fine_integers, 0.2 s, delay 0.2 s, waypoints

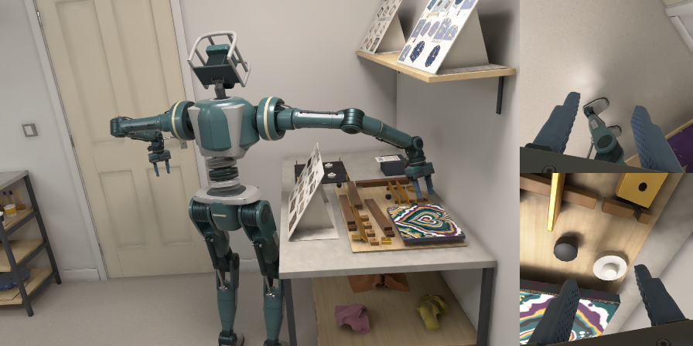R 158 -803 69, -22 -24 -95, 75 -66 -1, 55. L 257 551 81, 0 -1 -100, 81 -58 0, 52. Base. Camera -1507 -819 770, 86 38 -33, 37 -92 -11
15834,-80268,6887,27121,12315,-4547,5520,25664,55086,8147,27845,14364,-102,5174,0,0,0

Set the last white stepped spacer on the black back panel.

15401,-81202,5758,27063,12251,-4601,5520,25675,55091,8081,27984,14275,-43,5174,2,-6,8
